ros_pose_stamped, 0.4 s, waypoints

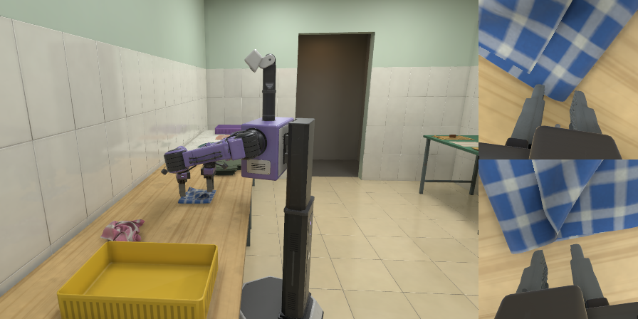R 370 -2 67, 0 -3 -100, 27 -96 3, 29. L 494 84 56, 0 -2 -100, -62 78 -2, 31. Base. Camera -349 1407 616, 35 -90 -24, -93 -36 -1
right_pose: {position: {x: 0.3696, y: -0.0024, z: 0.0673}, orientation: {x: 0.991, y: 0.134, z: 0.000, w: 0.016}}
right_gripper: {position: 0.0289}
left_pose: {position: {x: 0.4938, y: 0.0835, z: 0.0558}, orientation: {x: 0.329, y: -0.944, z: 0.011, w: 0.002}}
left_gripper: {position: 0.0313}
base: {forward: 0.0000, left: 0.0000, turn_left: 0.000}

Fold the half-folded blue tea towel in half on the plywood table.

right_pose: {position: {x: 0.3622, y: 0.0545, z: 0.0540}, orientation: {x: 0.992, y: 0.128, z: 0.000, w: 0.020}}
left_pose: {position: {x: 0.4917, y: 0.0907, z: 0.0517}, orientation: {x: 0.128, y: -0.992, z: 0.022, w: -0.002}}
